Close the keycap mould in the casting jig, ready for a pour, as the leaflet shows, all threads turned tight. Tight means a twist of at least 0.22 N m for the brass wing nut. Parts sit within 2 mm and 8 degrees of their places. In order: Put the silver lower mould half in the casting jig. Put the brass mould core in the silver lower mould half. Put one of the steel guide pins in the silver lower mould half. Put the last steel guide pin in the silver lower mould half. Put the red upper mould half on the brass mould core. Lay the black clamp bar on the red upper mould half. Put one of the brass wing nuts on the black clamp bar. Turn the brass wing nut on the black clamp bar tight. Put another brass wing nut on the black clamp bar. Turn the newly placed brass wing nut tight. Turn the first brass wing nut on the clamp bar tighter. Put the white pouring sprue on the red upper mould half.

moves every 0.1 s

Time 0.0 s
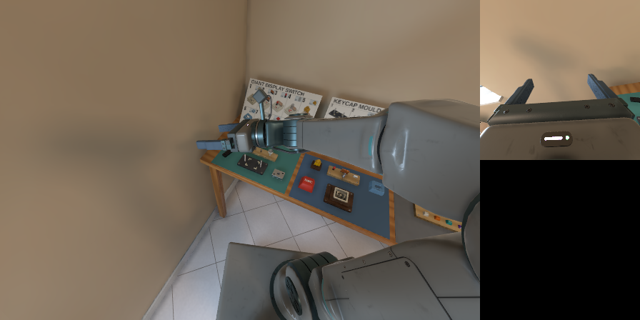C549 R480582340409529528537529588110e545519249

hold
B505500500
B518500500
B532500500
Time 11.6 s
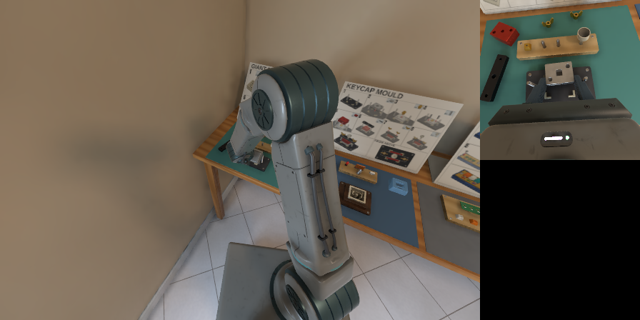C549 R518651384532575558588500453055e519534304

R499497497500501500500
R497496494500502500500
R492496489500503500500
R489498487500503500500
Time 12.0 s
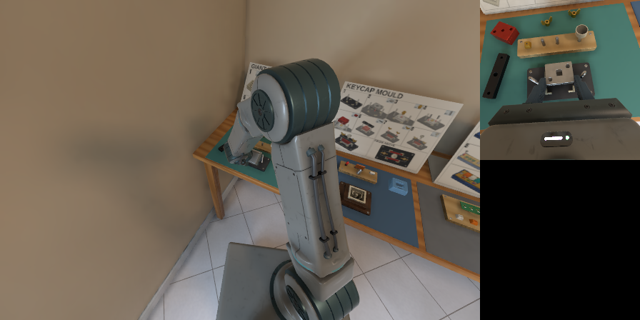C549 R516650381533575557587500450055e519534303

R492499490
hold
hold
hold
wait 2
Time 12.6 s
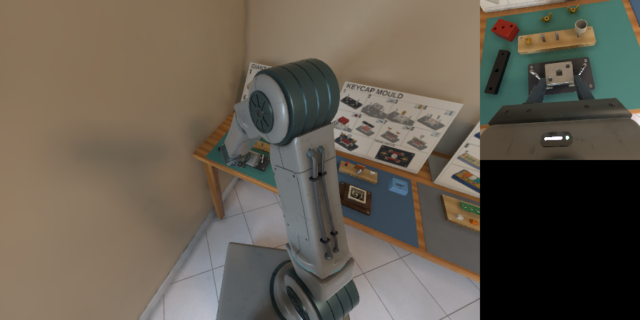C549 R515650379534575557586500449055e518533302

hold
R500500500
R500501500
R499503500
R500504500
R500505500
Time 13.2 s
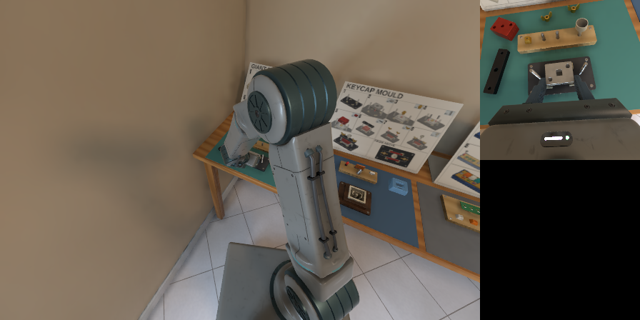C549 R515651379534575557586500449055e518534302

R500506499
R500505499
hold
R500503500499500500500
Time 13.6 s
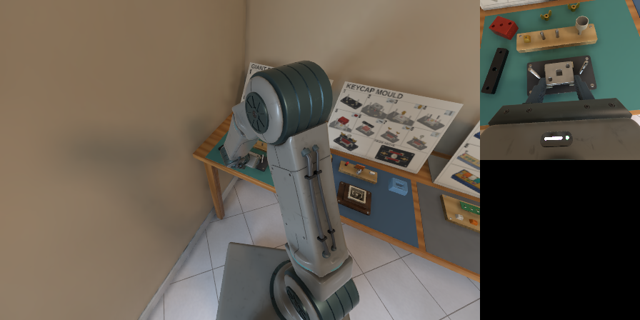C549 R515652379534575557586500449055e517535303

hold
hold
R500501500500500500510
R501500500500500500507
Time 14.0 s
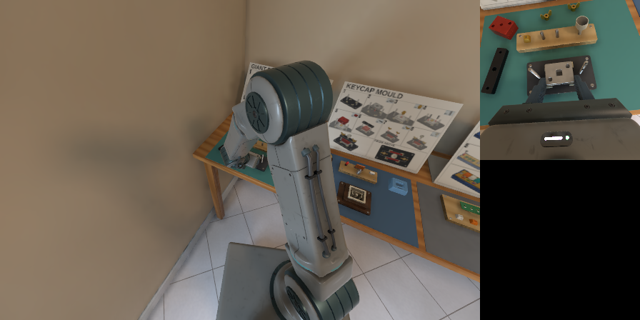C549 R515652379534575557586500449063e517535303

R501500500
hold
hold
hold
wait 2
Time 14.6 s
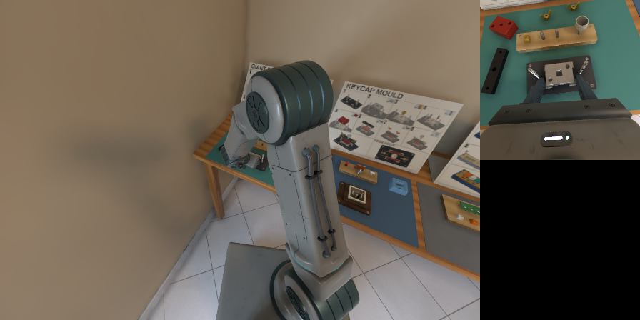C549 R515652379534575557586500449062e517534303

R500491500
R500481500
R500470501
R500467503
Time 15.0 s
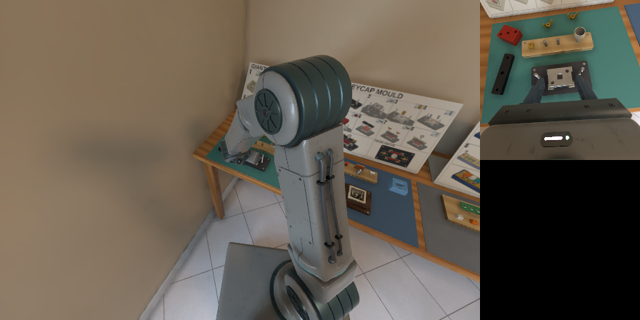C549 R515643380534575557586500449062e520531299

R499473511
R499483521500499500466
R498495536
R498503546500498500500
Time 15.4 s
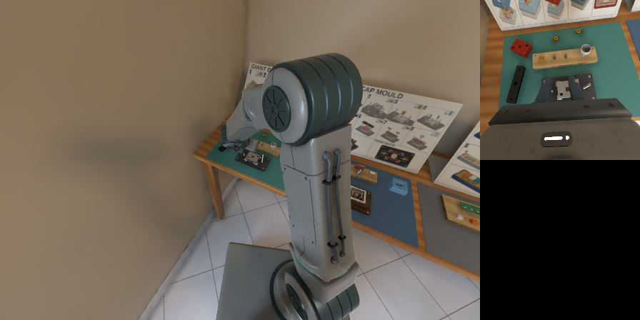C549 R514638390533575557587500450028e522531299

R498510551
R498514551500498500500
R498516545501498500500
R498516537501498500500
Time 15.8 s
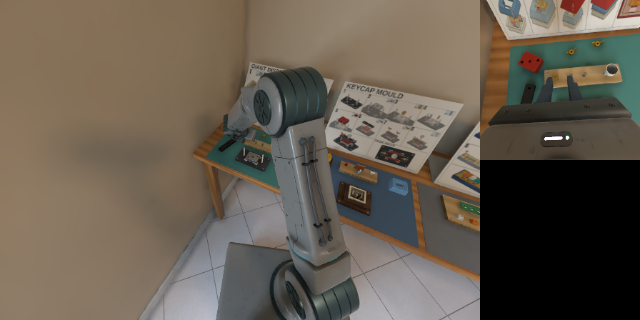C549 R514643409532575558588499452028e521540313

R498513523
R499511511
R500507503
R500504501
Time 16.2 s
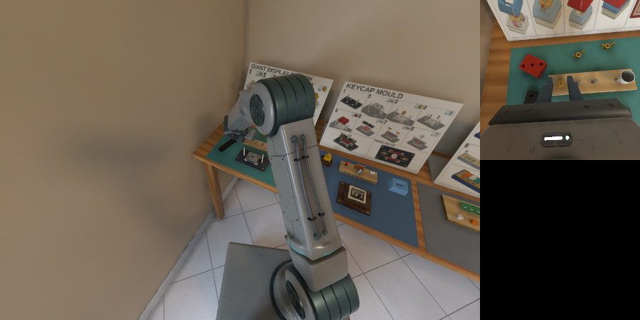C549 R513647413532575558588499453028e520545318

hold
hold
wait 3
R501504501
R502508503500500501500
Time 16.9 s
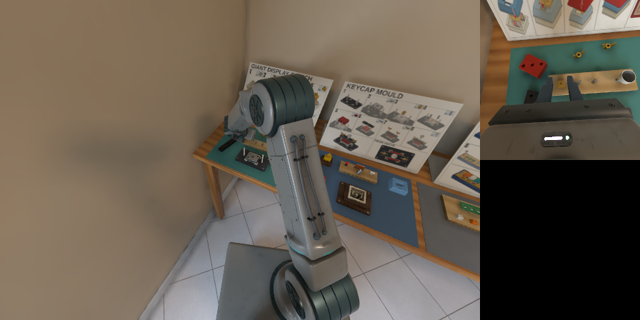C549 R514648414532575559588500453028e519545319

R502510503
R502509502
R501506500500501500500
R500503500
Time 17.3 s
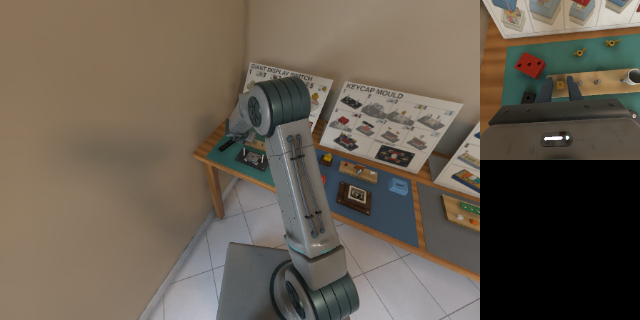C549 R514652415531575558588500452028e519547321

hold
hold
R500500500500500500472
hold
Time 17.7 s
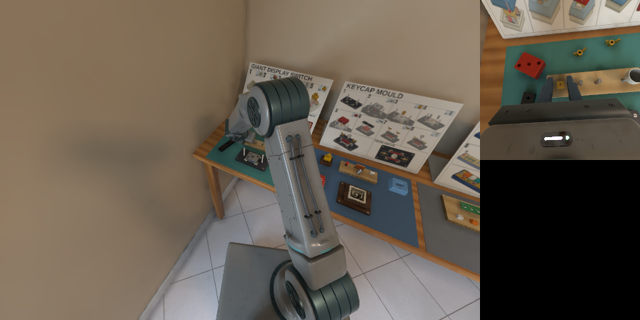C549 R514652415532575558588500452015e519547321

hold
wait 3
R500491500
R500482498
R502477490
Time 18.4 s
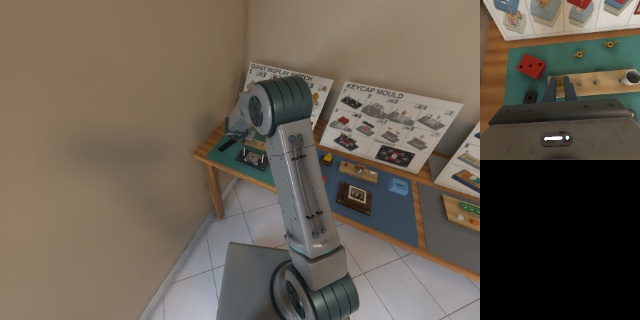C549 R514648414532575558588500452015e520546319

R503479478
R504483462500499500500
R506488449
R508495444
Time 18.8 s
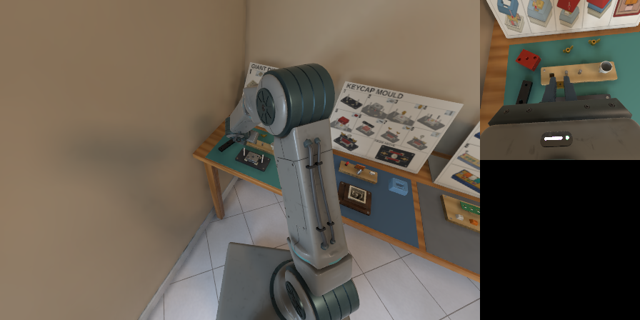C549 R516642401531575559588501453015e522536308

R507500448
R505507463
R503511479
R502511492
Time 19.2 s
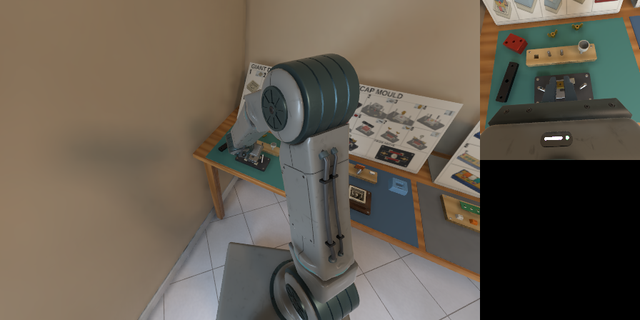C549 R518643385531575559588501453015e522531300

R501507497
hold
hold
hold
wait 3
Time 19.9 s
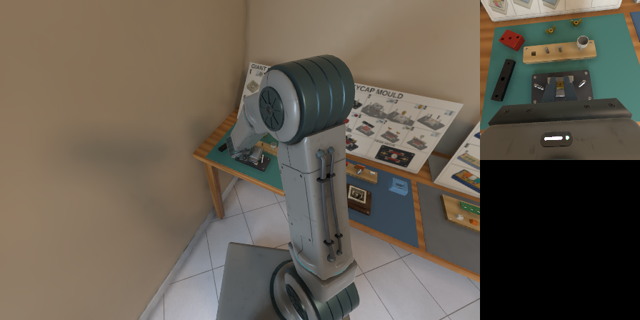C549 R518645384531575559588500453015e522532301

hold
R500500500
R499502500
R499503500
R500504500
R501503500
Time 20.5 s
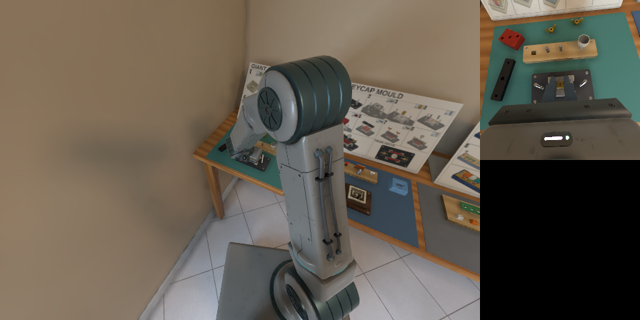C549 R518646384531575559588500453015e521532301

R500503500
R500504500
R500505500
R500506500
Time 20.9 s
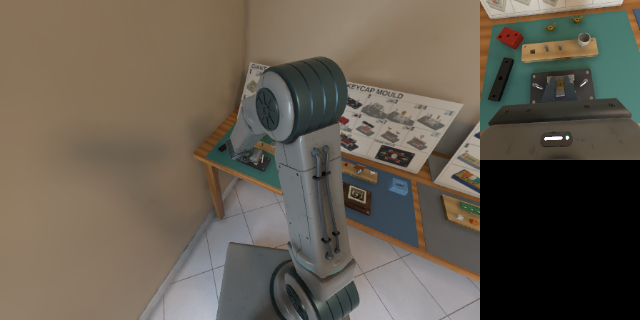C549 R518648385531575559588500453015e521533302

R500506500
R500505500
hold
R500500500
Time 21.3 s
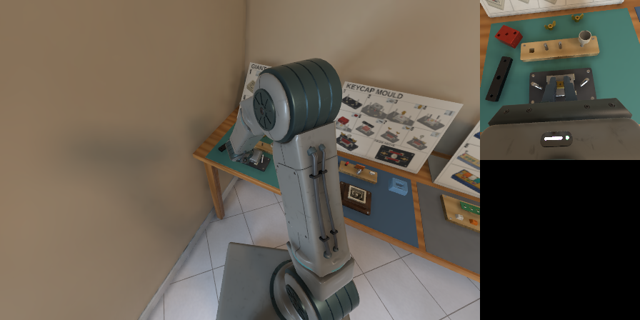C549 R518649385531575559588501453015e520534304

hold
hold
hold
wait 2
R500500500500500500510
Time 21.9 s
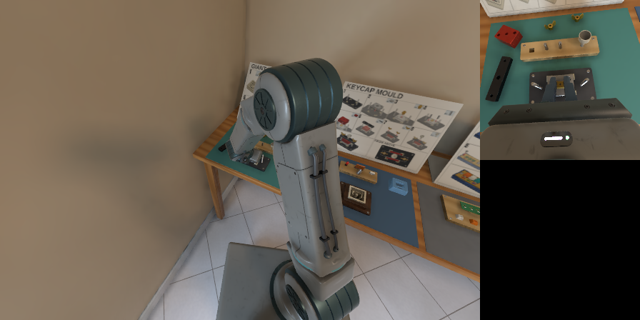C549 R518649385531575559588500453015e520534303

R500500499500501500507
hold
hold
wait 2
R500492501
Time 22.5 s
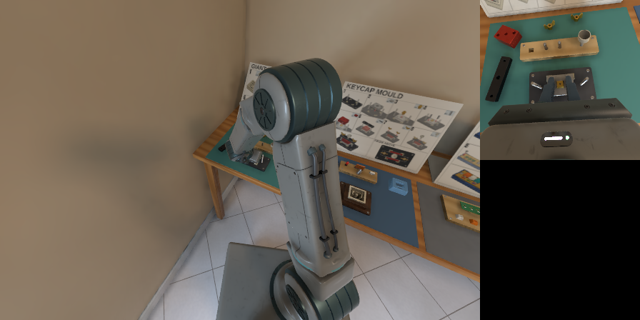C549 R518649384532575558588500452022e520534303

R500484502
R502480508
R504482516501499499500
R507488532502499498500
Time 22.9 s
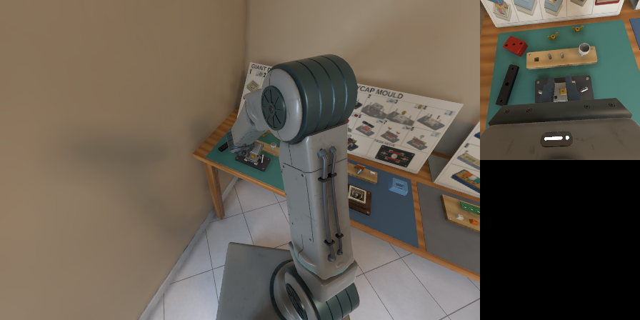C549 R518642389532574559588500453022e522532301

R508493544503500498500
R510501548
R508506542502500499500
R506510527502499499500
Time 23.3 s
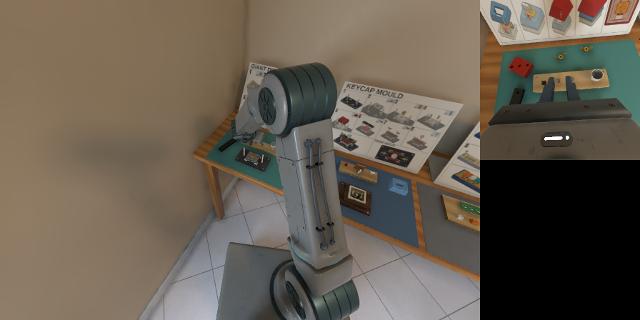C549 R522642406533572561588500452022e522538310

R502512514
R501509504
R500505501
hold
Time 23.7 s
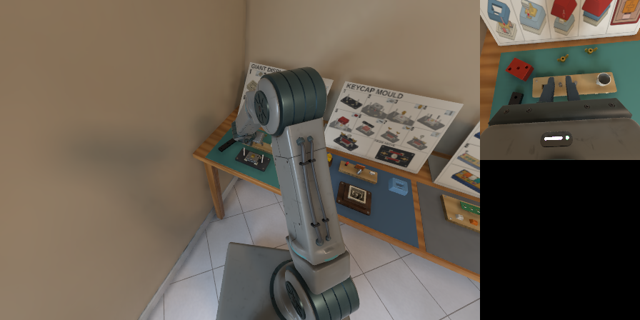C549 R522646409533571562588500453022e521541314

hold
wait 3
R502504502
R502509503500501500500
R502512504
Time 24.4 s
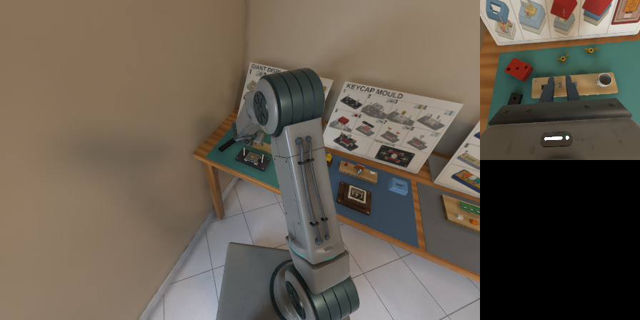C549 R523647409533571562588500453022e521542315

R501510502
R501506501
R500503500
hold
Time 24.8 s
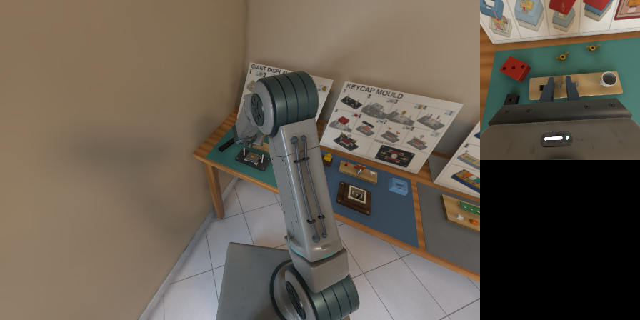C549 R523650410534571562588500452022e520543317

hold
R500500500500500500478
hold
hold
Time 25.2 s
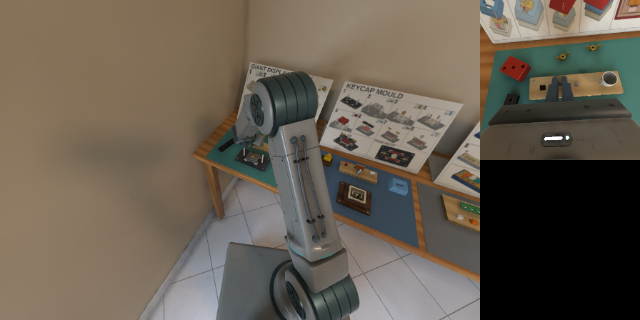C549 R523650410534571562588500452007e520543317

hold
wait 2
R500491500
R499483498
R497477491
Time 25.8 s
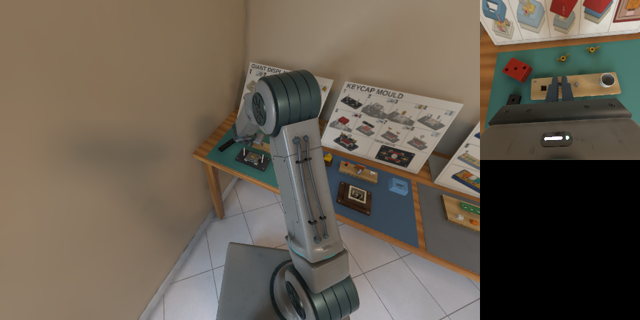C549 R523647410534571562588500452007e521542315

R493479482
R487483467
R481488455
R479495450
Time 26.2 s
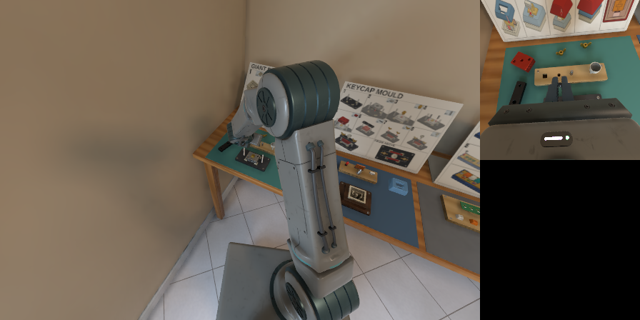C549 R518640398533571562588500452007e521535305

R481501455
R488507469
R494510483
R498510494
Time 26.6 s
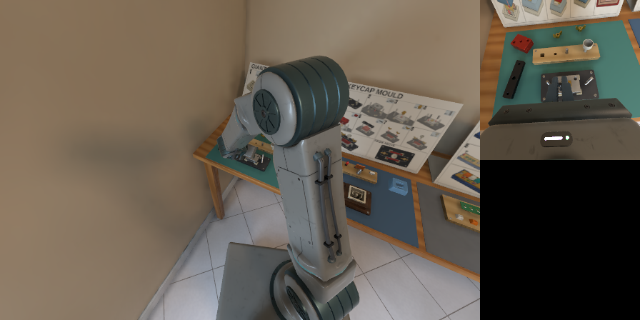C549 R512642384534571562588500452007e519532300

R499507499
hold
hold
hold
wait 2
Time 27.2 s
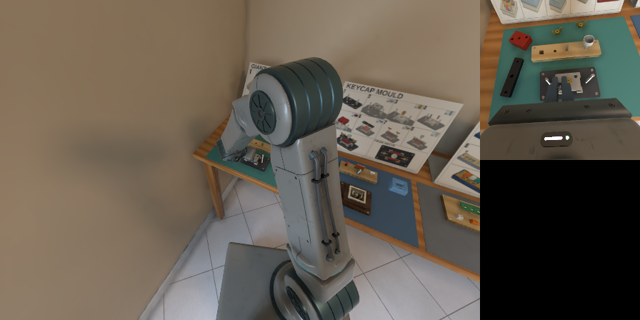C549 R512644384534571562588500452007e518533300

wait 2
R500501500
R500502500
R500503500
R500505500
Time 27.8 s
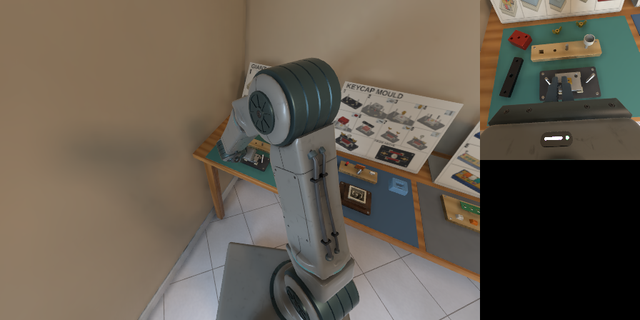C549 R512644384534571562588500452007e518533301

R501506500
R501506500
R500505500
R500506500
